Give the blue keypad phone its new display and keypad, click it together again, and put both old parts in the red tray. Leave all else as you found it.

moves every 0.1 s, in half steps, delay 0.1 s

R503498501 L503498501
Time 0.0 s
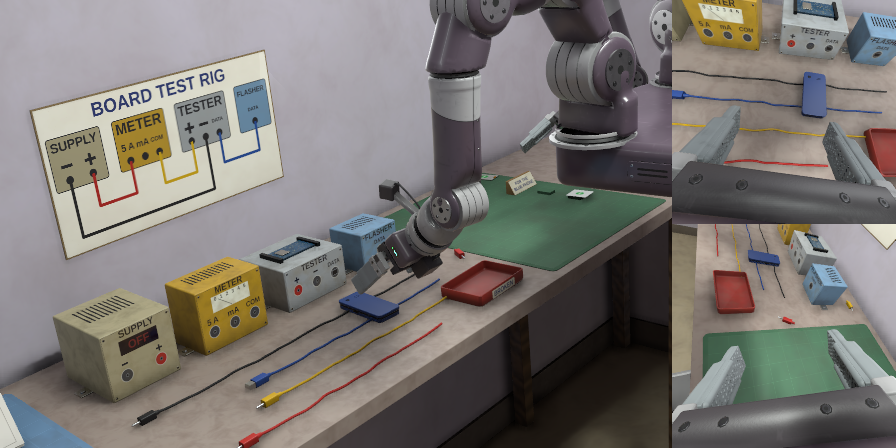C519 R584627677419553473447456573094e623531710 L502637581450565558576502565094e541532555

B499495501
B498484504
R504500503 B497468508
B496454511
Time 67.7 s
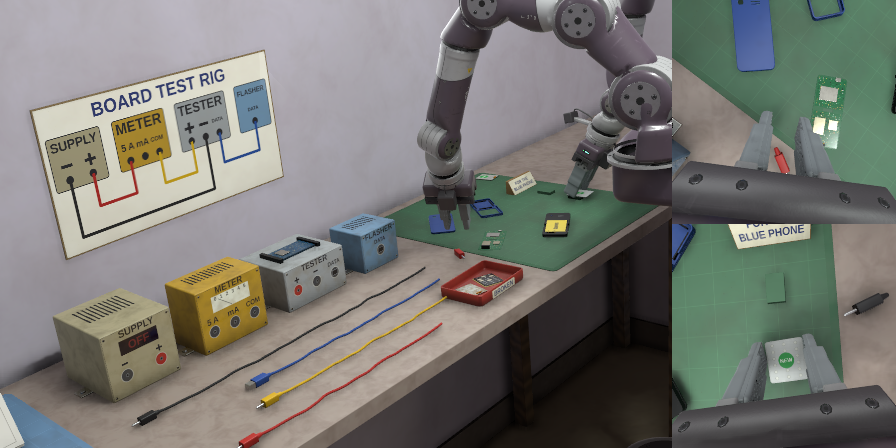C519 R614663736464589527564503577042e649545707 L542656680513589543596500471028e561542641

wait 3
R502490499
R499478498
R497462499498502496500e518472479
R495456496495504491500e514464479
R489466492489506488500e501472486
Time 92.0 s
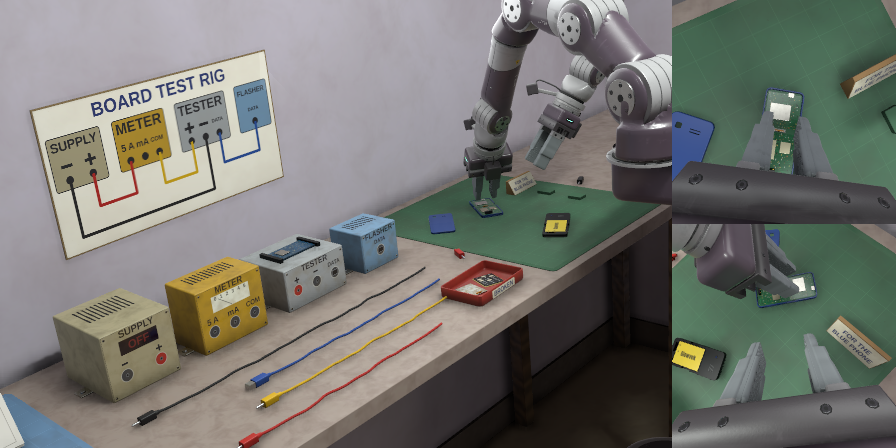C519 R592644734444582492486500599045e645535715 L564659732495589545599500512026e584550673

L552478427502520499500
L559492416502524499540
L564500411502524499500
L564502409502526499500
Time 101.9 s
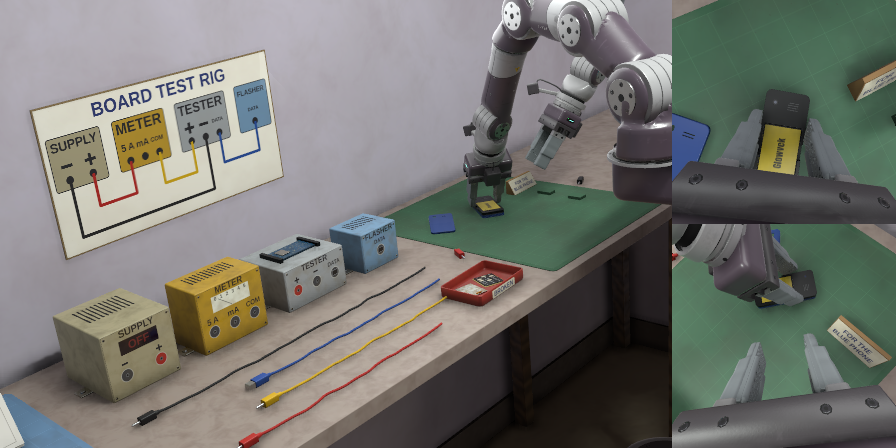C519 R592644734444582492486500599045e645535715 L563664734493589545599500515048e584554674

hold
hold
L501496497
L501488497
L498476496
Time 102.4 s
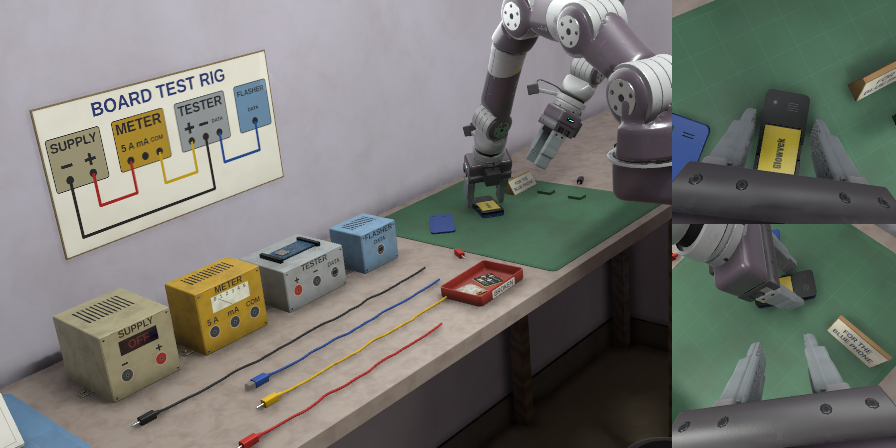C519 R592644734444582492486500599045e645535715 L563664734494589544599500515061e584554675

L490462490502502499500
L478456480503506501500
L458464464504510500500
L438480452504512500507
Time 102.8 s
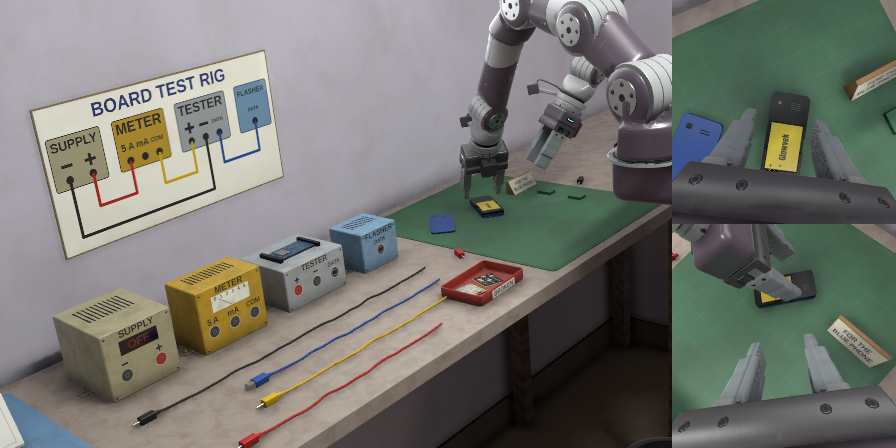C519 R592644734444582492486500599045e645535715 L560657732494589545599500513061e582548672

L425492440504514500500
L419496439505516502500
L426500442505516502500
L440502451504512500500
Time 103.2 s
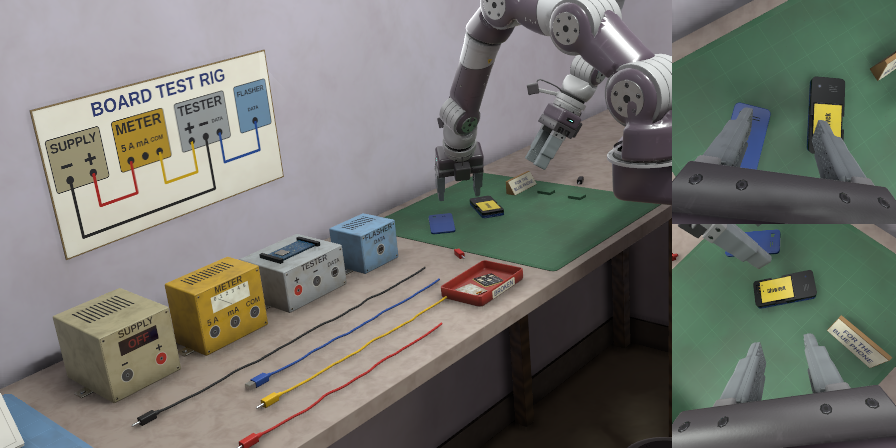C519 R592644734444582492486500599045e645535715 L546655722499587549600500503068e572547663

L462508468503506501500
L483512486503504501500
L498510496
L501502497500500500500
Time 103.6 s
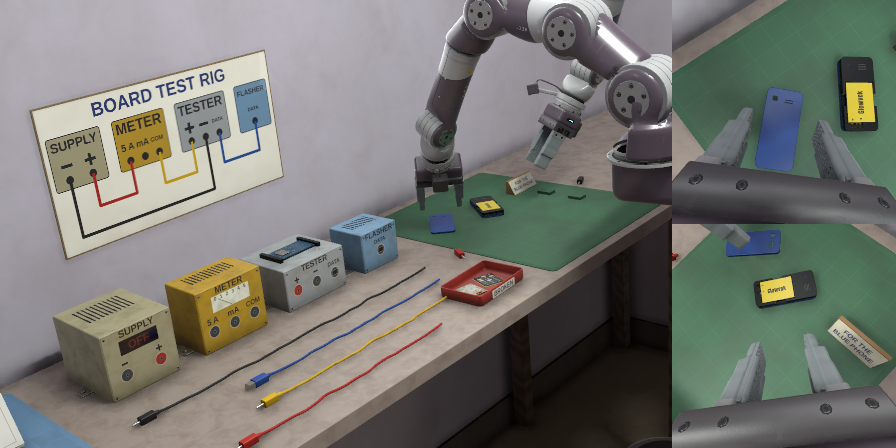C519 R592644734444582492486500599045e645535715 L537656715502586551600500497068e564549658

hold
hold
L500508504
L501518511
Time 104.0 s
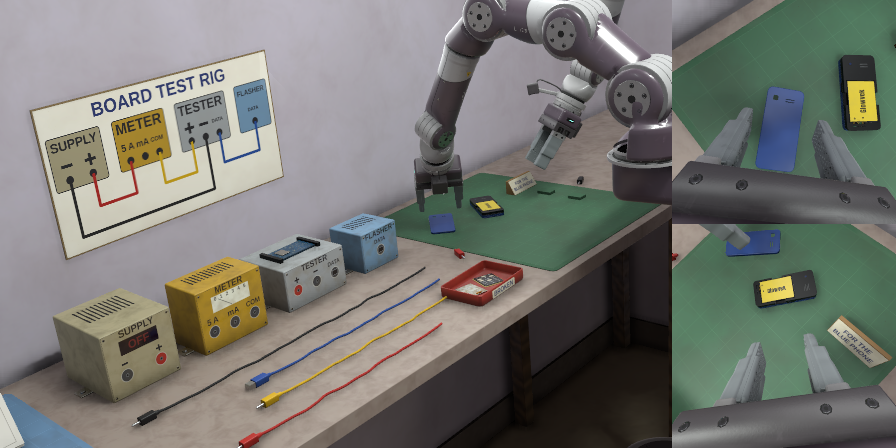C519 R592644734444582492486500599045e645535715 L537657714502586552600500496068e564550658

L502528512
L501532511
L501530506500498500500
L501522502
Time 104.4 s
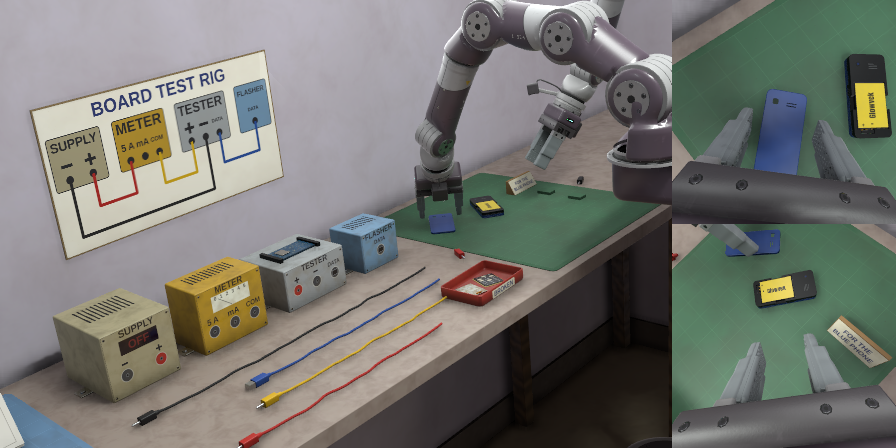C519 R592644734444582492486500599045e645535715 L536663717502586551600500496068e563555660

L502512499
hold
hold
hold
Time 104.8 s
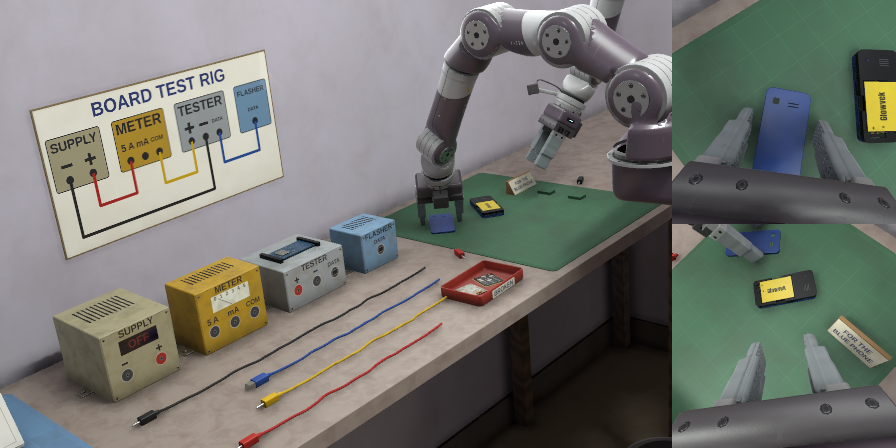C519 R592644734444582492486500599045e645535715 L537666717502586551600500497068e563558661

L502498499500500500460
L502498499500500500460
L501498497500500500460
L501498497500500500490
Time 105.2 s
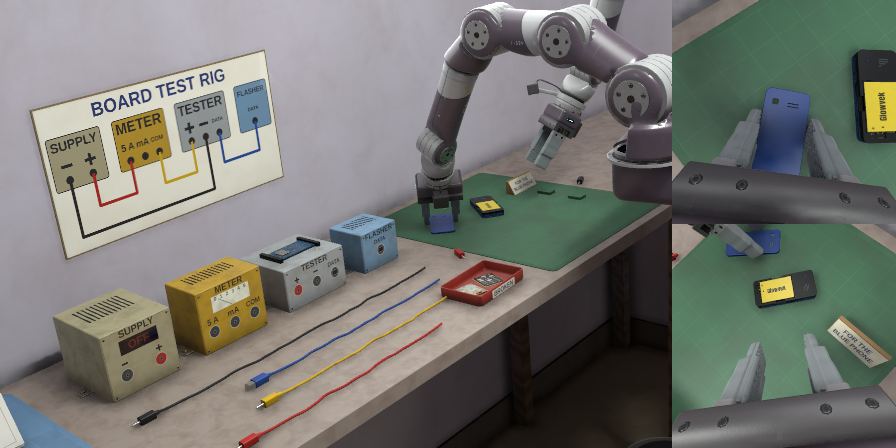C519 R592644734444582492486500599045e645535715 L537666717502586551600500497051e563558661

L501498497500500500490
L502498499500500500490
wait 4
L502488499
L504476498
L510460502
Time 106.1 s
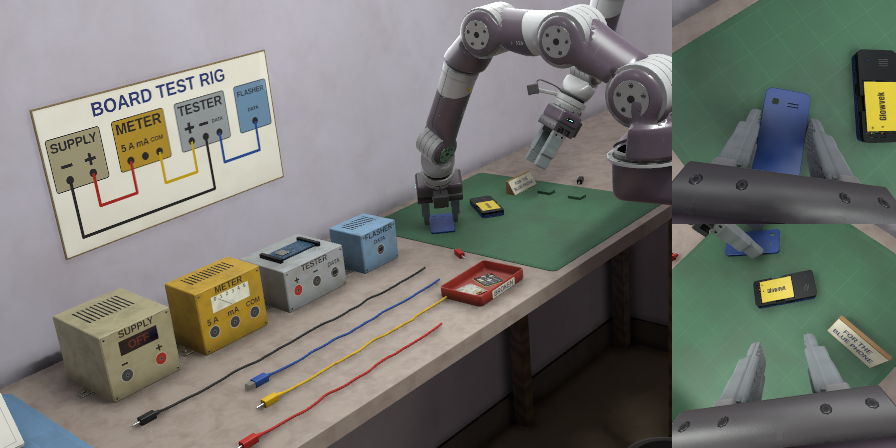C519 R592644734444582492486500599045e645535715 L537666717502586551600500497051e563557661

L521450509501496502500
L541456521500492500500
L560468531500488500500
L576484541500484500500
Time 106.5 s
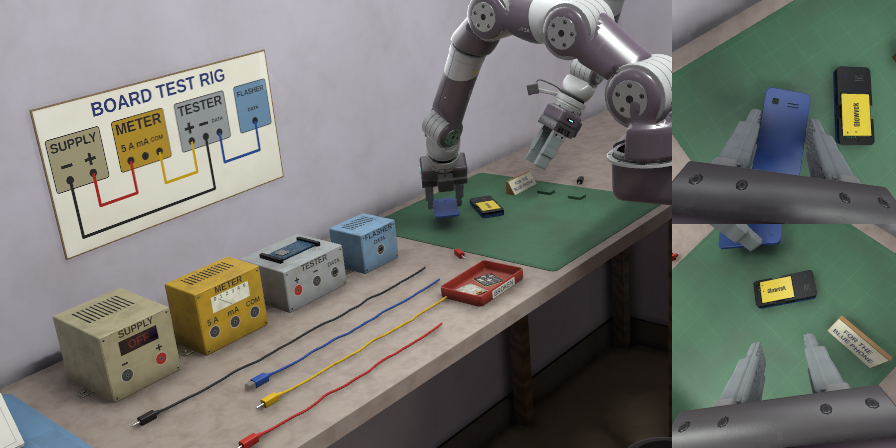C519 R592644734444582492486500599045e645535715 L541657720500586551600500500051e568549661

L584496546500482500500
L573508538500486500500e553504531
L554516528502490499500e535512527
Re496500502 L530522513502494499500e517520516
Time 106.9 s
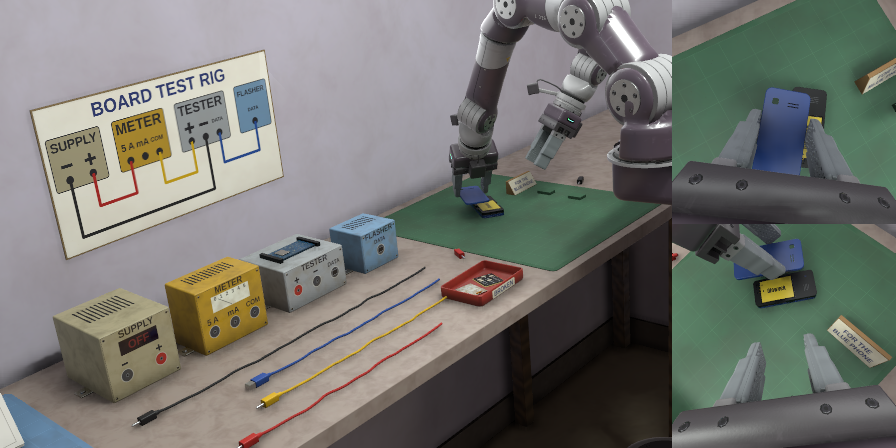C519 R592644734444582492486500599045e645535715 L556656729494586551599501511051e580547667

L511522503e506522508
L502512499
hold
hold
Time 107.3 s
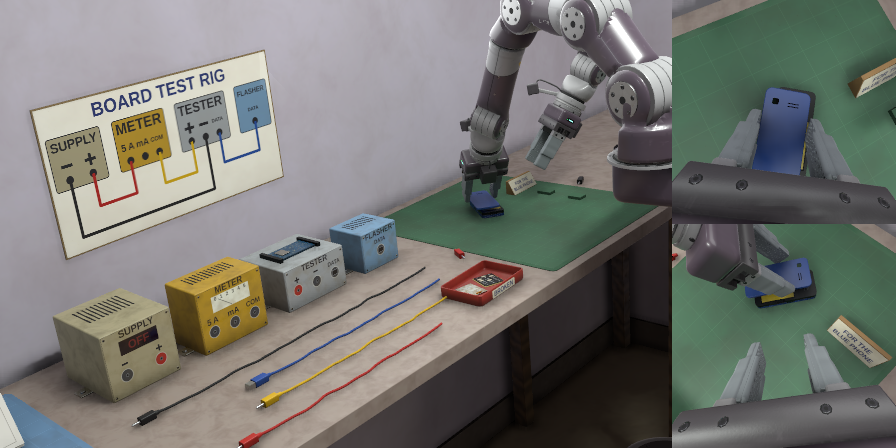C519 R592644734444582492486500599045e645535716 L560660731493586551599500514051e582551670

hold
L505502502
L511504508500498500500
L515506510
L512504510500498500500
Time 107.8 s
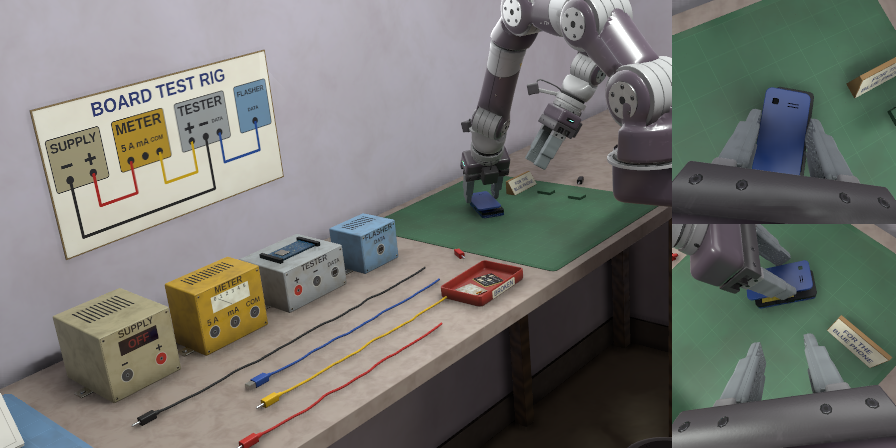C519 R592644734444582492486500599045e645535716 L561661732493586551599500514051e583552670

L509506504
L503508501
hold
L501502497
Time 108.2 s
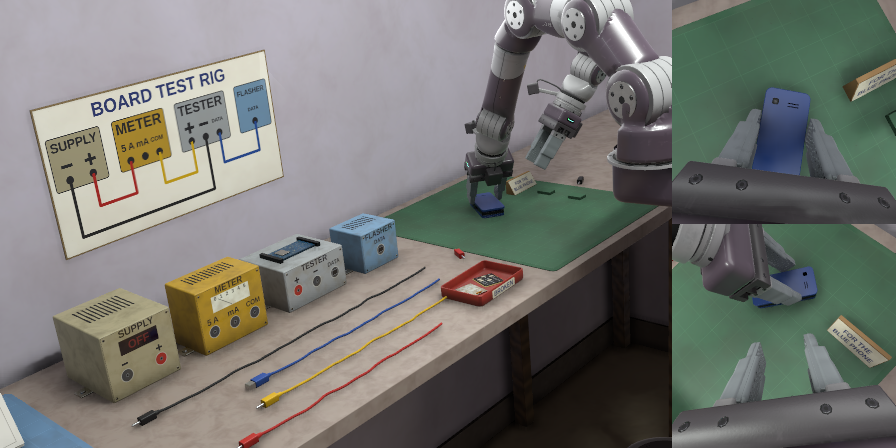C519 R592644734444582492486500599045e645535716 L563662733492586551599500515051e584553671

L501504497
L501506497
L501504497
L501504497
